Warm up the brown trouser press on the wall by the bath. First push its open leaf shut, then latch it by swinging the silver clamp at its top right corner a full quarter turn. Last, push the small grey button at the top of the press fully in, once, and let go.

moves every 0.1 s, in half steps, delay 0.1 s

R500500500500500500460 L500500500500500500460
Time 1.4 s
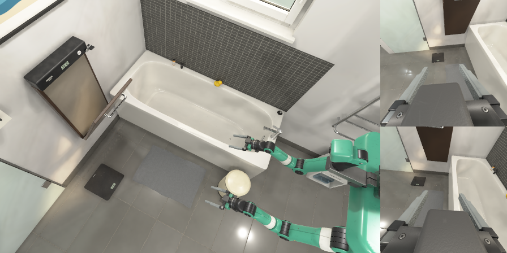C562 R603815391425554537544500590080e703793342 L559815302425554537544500590080e659793252

R511492494501500504460 L512498493501500502460
R527482486503500508460 L531496485501500504460
R553466475507500512460 L558494473502500506500
R574452465509500518460 L583492459505500509500
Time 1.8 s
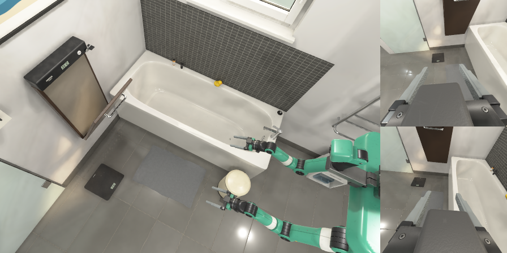C562 R606813390423551538544500590049e707794340 L562815300424553537544500590080e663794251

R591440457513500523460 L599490451506500511500
R599434451513500525466 L610488445507500512460
R603432450514500527500 L612486445507500512460
R603430450512500528500 L614486444507500512460
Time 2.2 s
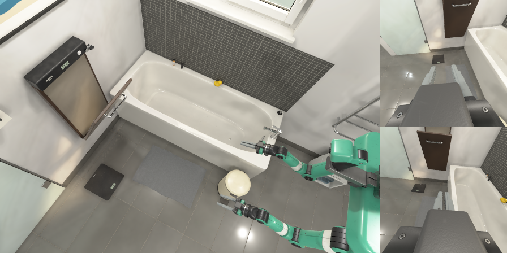C562 R623802382417537541544500590000e724797332 L581813291420546539544500590018e681797242

R603430450512500528500 L612486445506500511500
R603430450512500528500 L613488447504500511500
R603430450514500527500 L613488447505500513500
R603430450514500527500 L614488446505500513500
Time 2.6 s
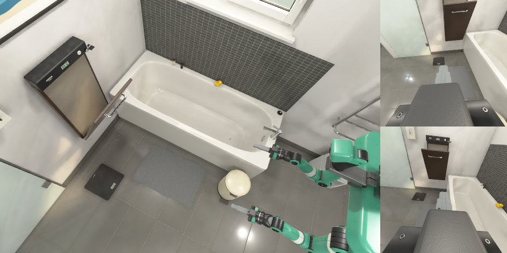C562 R639791374412522543544500590000e744794322 L599811282418540540544500590000e701793232

R596436455513500525500 L605488449507500512500
R581444460510500522500 L588488455505500509500
R558460473508500516500 L561490469505500507500
L534494481
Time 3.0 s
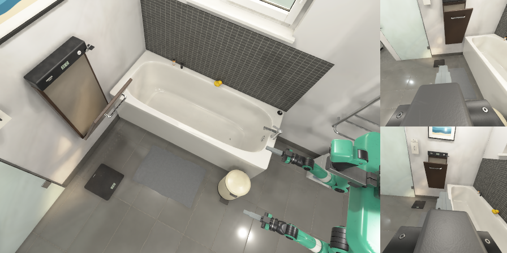C562 R651783368411511544544500590000e760786314 L611809276416535541544500590000e718785224

R512490493
hold
hold
R500500500
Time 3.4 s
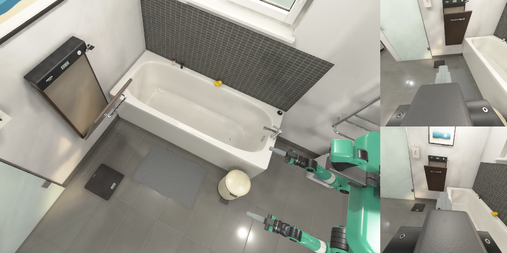C562 R652782367411509544544500590000e762785313 L613809275416534542544500590000e720783223

hold
B501500500
B505500500
B510499500
B515499500
B520499500
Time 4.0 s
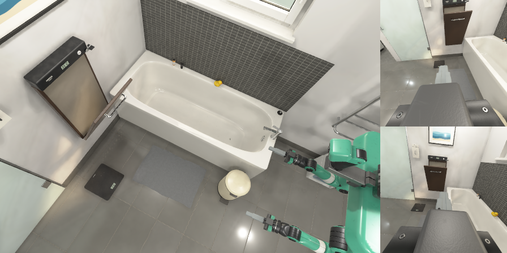C562 R649782369411509544544500590000e759785315 L610809277416534542544500590000e717783225

B525499500
B530498499
B535498499
B539497499
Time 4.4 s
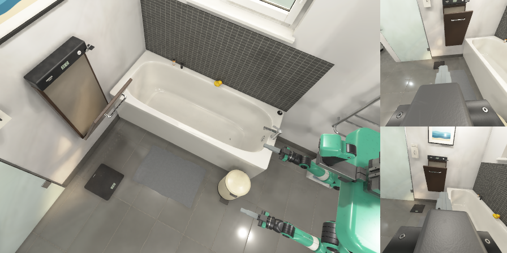C562 R641782374411509544544500590000e749785320 L601809282416534542544500590000e707783231

B544497500
B548497500
B552497499
B555497499
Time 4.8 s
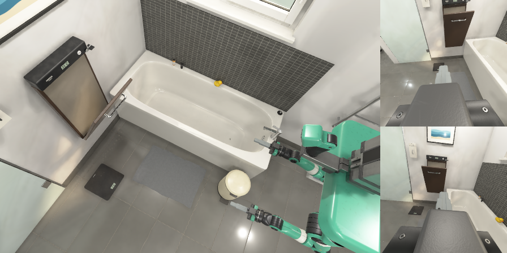C562 R625782383411509544544500590000e732785330 L585809291416534542544500590000e690783240

B559496499
B563496499
B566496499
B568496499
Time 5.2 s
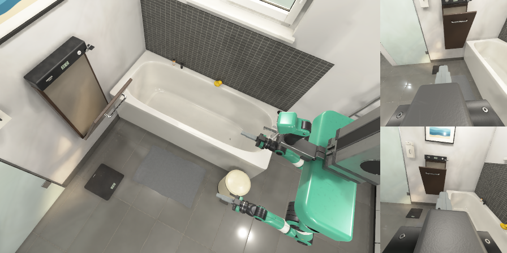C562 R604782396411509545545500589000e710785342 L564809304416534542545500589000e668783253

B570496500
B573496499
B575496499
B577495499
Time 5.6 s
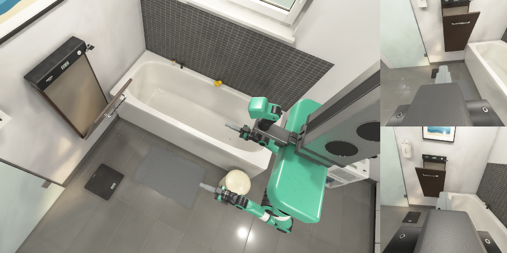C562 R578782410411509545545500589000e684785357 L538809318416534542545500589000e642783268

B578495499
B579495499
B579495499
B579495499
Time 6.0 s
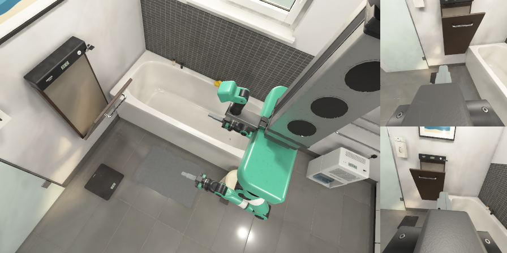C562 R551782427411509545545500589000e656785373 L511809335416534542545500589000e614783284

B579495499
B579495499
B579495499
B578496499
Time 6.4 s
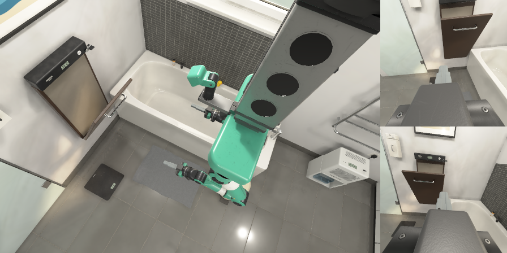C562 R523782443411509545545500589000e628785390 L482809352416534543545500589000e586783301

B576496499
B574496499
B572495499
B570495499
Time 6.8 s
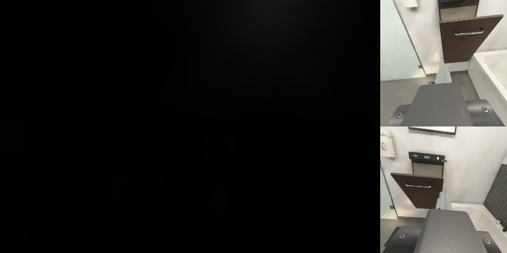C562 R496782459411509545546500589000e602785405 L455809367416534543546500589000e559783316

B567496499
B564496499
B561497500
B558497500
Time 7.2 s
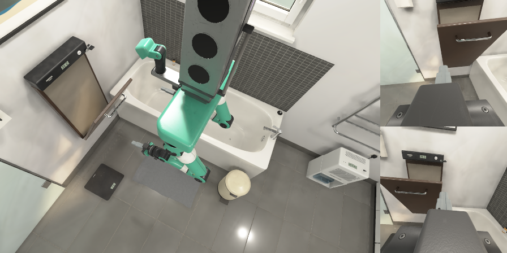C562 R470782475411509546546500589000e579785418 L429809383417534543546500589000e536783330

B555497499
B551497499
B546497499
B542497500
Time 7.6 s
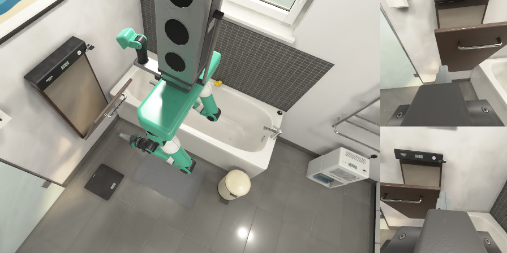C562 R454782485412509546546500589000e561785429 L413809393417534543546500589000e517783340

B537497500
B533498500
B528499499
B523499499
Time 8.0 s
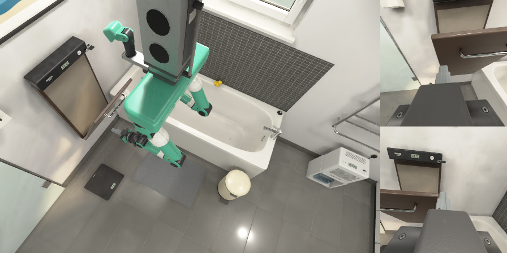C562 R441782492412509546546500589000e549785436 L400809401417534543546500589000e505783348

B518499500
B513499500
B508499500
hold
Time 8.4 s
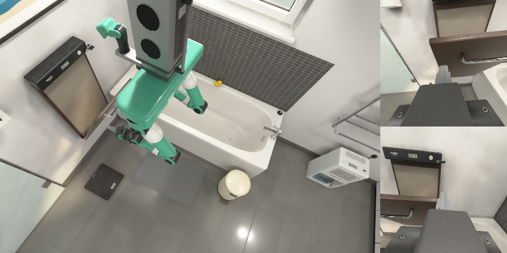C562 R435782496412509546546500589000e544785439 L394809405417534543546500589000e500783351

hold
hold
hold
R496498501 L497502503
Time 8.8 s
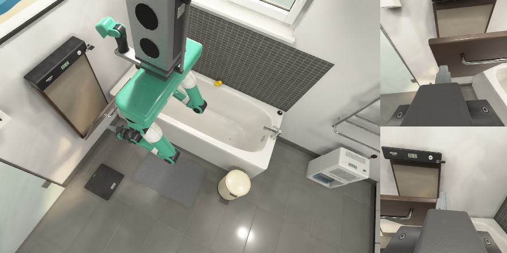C562 R435782496412509546546500589000e544785439 L394809405417534543546500589000e500783351

R480490510 L485514517500502500500
R459482520 L467528532500504500500
R435472532 L446528549501506502500
R423468538 L429520555501506502500
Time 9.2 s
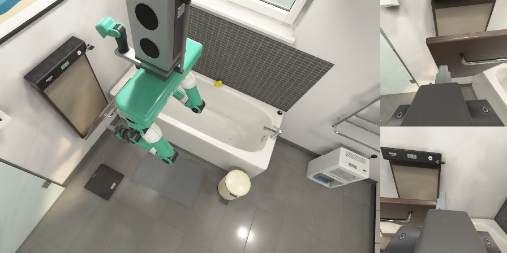C562 R429779499412509546546500589000e538788443 L389813409417534545548500588000e495786352

R424468536 L426502552
R431470533 L429486544
R433472532500498500500 L432470539
R428472536 L427460539500500500500
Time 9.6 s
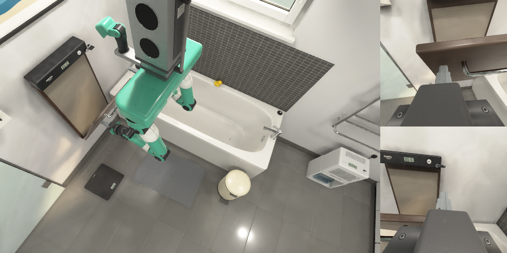C562 R419775504411508546546500589000e523794450 L379811416418533546549500587000e483792358

R416468543 L412450545501498502500
R403464548 L392440553
R395462551 L382438556501498504500
R392462553501500502500 L379440559
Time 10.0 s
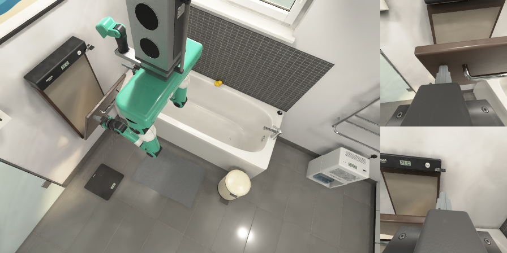C562 R403770512411508545545500589000e506797459 L363803424417534545548500588000e468796366

R390464553 L377444560502498506500
R390466553 L376446561
R390468553500498500500 L376452561
R390470553 L376456561
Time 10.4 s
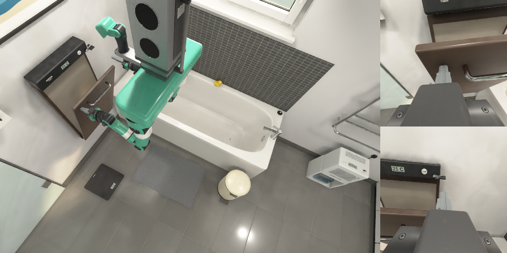C562 R388765519411508545545500589000e488794468 L346796432417532545548500588000e448795377

R392474553 L375462559503500503500
R394476552 L377468558
R399480550 L382472556501498504500
R406484545 L390478553
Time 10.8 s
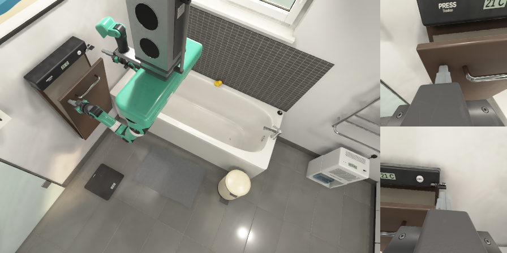C562 R371761528411508544545500590000e473786476 L327791442416530545547500588000e431788386

R417488541501498502500 L402484546
R426492535 L415488541
R439494530 L431492533
R452496525 L444496526500500500500
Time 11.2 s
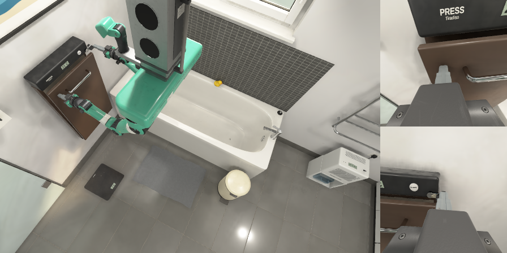C562 R358759534410507544544500590000e464779481 L311789449415529545547500588000e418779393

R464498518 L458498518
R475500512 L471500513
L484500508
R493500503
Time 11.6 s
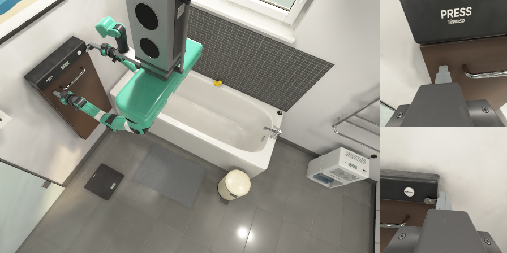C562 R354759536410507544544500590000e460775483 L307789451415529545547500588000e413774395

hold
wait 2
R500512500
R501522502
R501532504
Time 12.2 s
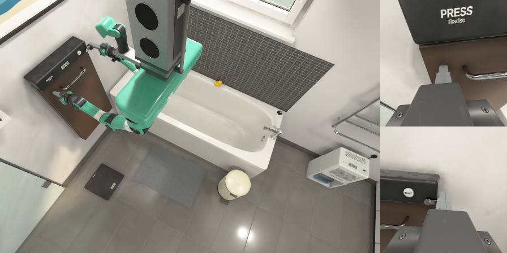C562 R353759536410507544544500590000e460775483 L307789452415529545547500588000e413774395

R502536506
R501542504
R499552498
R496566491
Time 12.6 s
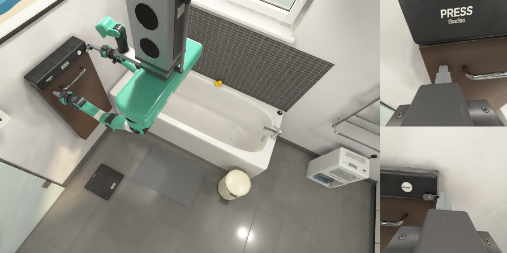C562 R353763537410504544544500590000e462777482 L306788452415529545547500588000e413773395

R490580480
R487556471
R483544466
R483532466
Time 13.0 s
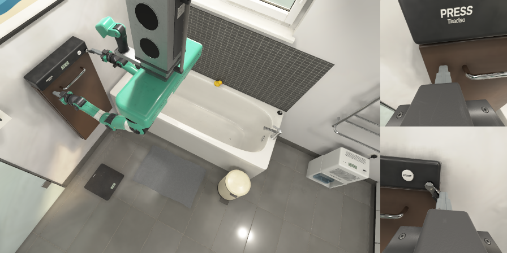C562 R352773534410506544544500590000e462778480 L307789452415529545547500588000e413774395

R484520470
R486512475
R491506482 L502500499500500500540
R507502495 L516504492500500500540
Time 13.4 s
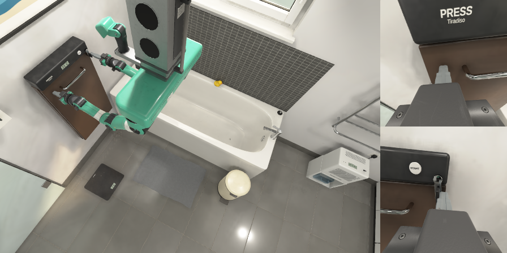C562 R350776530411506544544500590000e461778478 L307789452415529545547500588000e413774395

R522498502 L536508482500500500540
R544488492498500494500 L562516467500500500540
R557470476496500491500 L585520459500500500540
R537450451492500486500 L598522454500500500536
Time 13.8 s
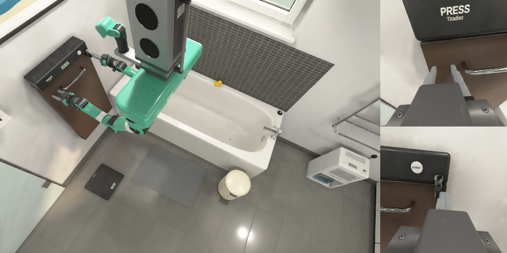C562 R354776529411508544544500590000e465781477 L312790449416530545547500588051e420781392

R503436430491500482500 L603522450
R460434425491500482500 L605522449
R430440429491500482500 L601522450
R420458449492500484500 L590520456
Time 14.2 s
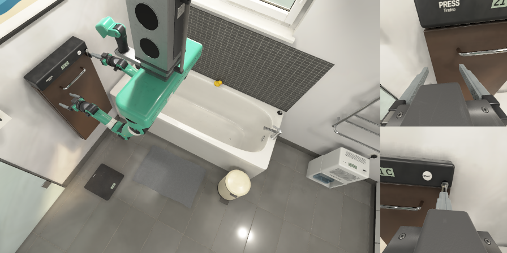C562 R352765518412519543544500590000e460778474 L330794440415530545547500588080e435790384

R428472470493500488500 L574518465
R453486488496500491500 L547510478
L525506488
hold
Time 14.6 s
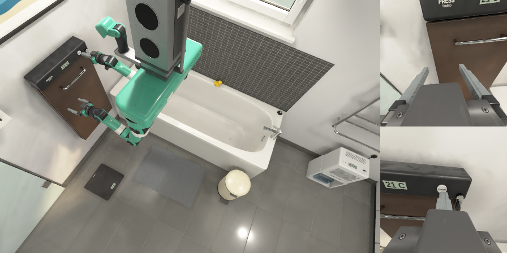C562 R343762514413526543544500590000e451770473 L340796435415529545547500588080e444794380

R497500499
hold
hold
R494500502
R491502505
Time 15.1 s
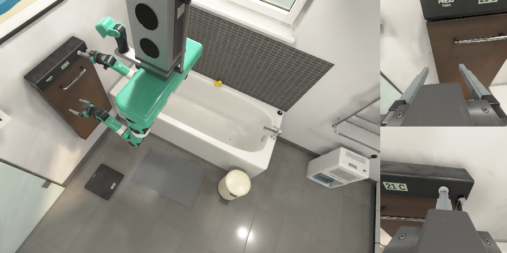C562 R343762514413526543544500590000e451769473 L340796435415529545547500588080e444794379

R488502507
R490500506
R491500504
R493500503
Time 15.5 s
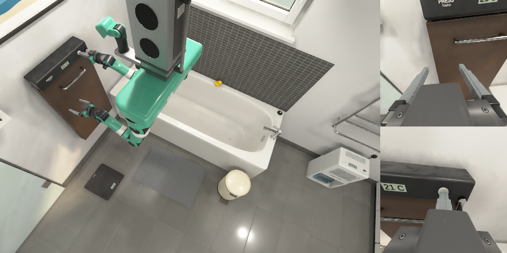C562 R341762515413526543544500590000e450768474 L340796435415529545547500588080e444794379

R493500503
hold
R494500502
R493500503
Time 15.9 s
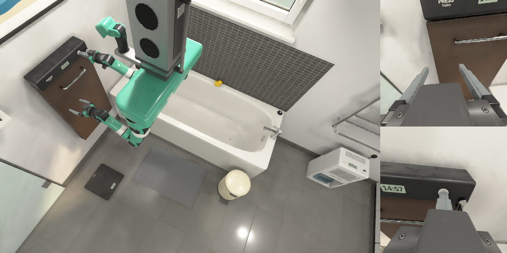C562 R341762516413526543544500590000e449767474 L340796435415530545547500588080e444794379

R491500504
hold
R500500500
R514500492
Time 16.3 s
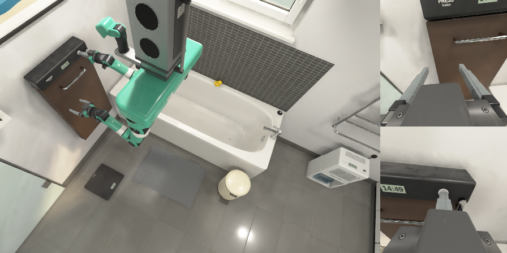C562 R341762516413526543544500590000e449767474 L340796435416530545547500588080e444794379

R541504480502500506500
R574508465504500511540
R601520450507500519540
R618530444510500520540
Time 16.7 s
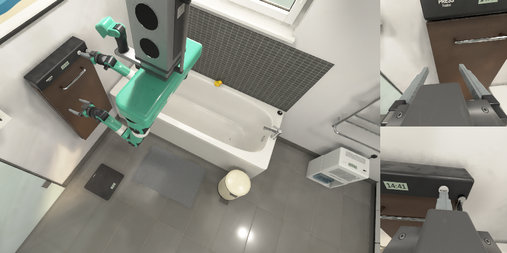C562 R347763512413523543544500590003e457776471 L340796435415529545547500588080e444794379

R625540441510500520540
R623544442509500518540
R603540451508500514540
R577532462504500511500
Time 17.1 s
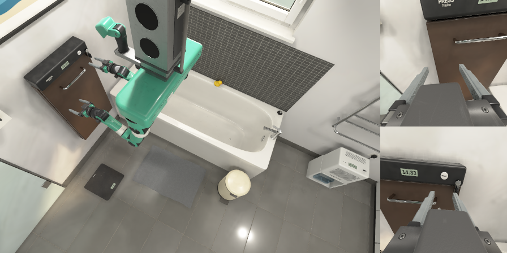C562 R366769503411512544544500590061e477790464 L340796435416530545547500588080e444794379

R547520478503500507500
hold
hold
hold
